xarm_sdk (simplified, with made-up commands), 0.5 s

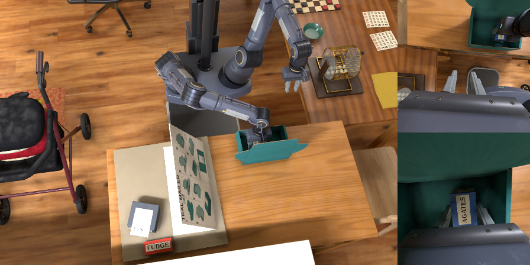R 493 168 892, 20 0 -98, 1 -100 1, 54. L 312 336 1086, 25 0 -97, 0 -100 0, 30. Base. Camera 1109 -230 2575, -39 7 -92, 14 99 2
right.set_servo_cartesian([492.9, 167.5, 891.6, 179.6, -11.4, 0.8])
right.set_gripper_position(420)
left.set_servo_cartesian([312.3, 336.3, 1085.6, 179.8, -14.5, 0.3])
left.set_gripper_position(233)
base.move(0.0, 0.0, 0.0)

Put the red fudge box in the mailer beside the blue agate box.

right.set_servo_cartesian([493.6, 166.8, 889.9, 180.0, -11.0, 0.8])
right.set_gripper_position(513)
left.set_servo_cartesian([311.9, 336.0, 1085.8, 179.8, -14.5, 0.3])
base.move(0.0, -0.2, 0.0)
